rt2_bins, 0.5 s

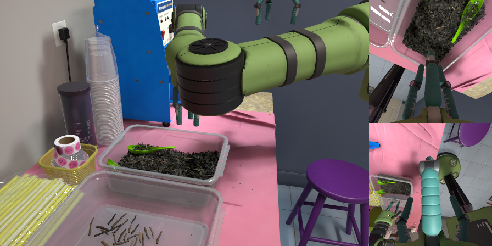R 477 32 1120, 0 0 -100, 0 -100 0, 102. L 380 383 937, 0 0 -100, 95 30 0, 34. Camera -200 752 1267, 76 -47 -45, -53 -85 0

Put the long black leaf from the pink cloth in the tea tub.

1 128 128 128 128 128 128 0 128 128 128 128 128 128 170
